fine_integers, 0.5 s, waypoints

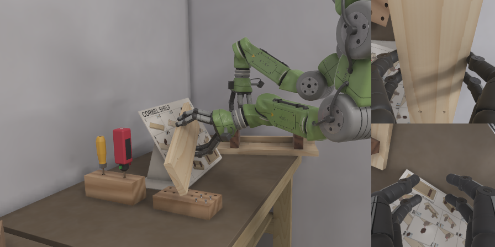R 479 -309 206, 8 -1 -100, -66 75 -6, 39, tips 18 -28 147, 18 28 146, -18 28 147, -18 -28 147. L 510 69 197, 91 24 -33, 23 36 90, 92, tips 18 54 147, 18 -54 147, -18 -54 147, -18 54 146. Base. Camera 22 981 420, 47 -87 -17, -88 -47 -4
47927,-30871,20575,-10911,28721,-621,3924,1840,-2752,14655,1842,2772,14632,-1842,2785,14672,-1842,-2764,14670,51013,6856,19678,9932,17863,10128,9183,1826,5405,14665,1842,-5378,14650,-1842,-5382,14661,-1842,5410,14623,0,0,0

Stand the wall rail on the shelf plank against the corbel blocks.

50742,-19163,24575,-13995,27118,245,3954,1840,-2811,14591,1842,2785,14678,-1842,2780,14670,-1842,-2844,14669,52753,416,17678,12311,13219,10498,7699,1834,-1115,12297,1842,3003,9765,-1842,2991,9791,-1842,-3049,9735,17,0,2
